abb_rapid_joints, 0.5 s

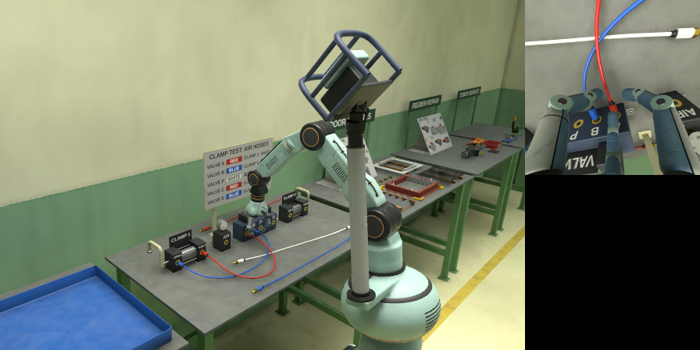R joints -6 32 96 -1 41 -38, 518 54 77, 5 1 -100, 71 70 4, 35, tips 0 -24 147, 21 12 146, -24 15 147. Torso joints 254. Base. Camera -696 1291 932, 65 -68 -32, -72 -70 3
MoveAbsJ [-5.6,32.4,95.5,-0.9,40.6,-38.2], vmax, fine, tool0;
g_MoveTo 35.4;
Set_thumb [0.0,-24.3,146.8];
Set_index [20.9,12.1,146.4];
Set_middle [-24.2,15.1,147.2];
Set_torso [254.1];
Set_base [0.0,0.0,0.0];

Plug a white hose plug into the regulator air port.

MoveAbsJ [-10.4,29.9,97.9,-1.0,41.7,-55.3], vmax, fine, tool0;
g_MoveTo 32.8;
Set_thumb [0.0,-25.0,147.0];
Set_index [20.7,11.8,146.4];
Set_middle [-21.4,12.4,146.4];
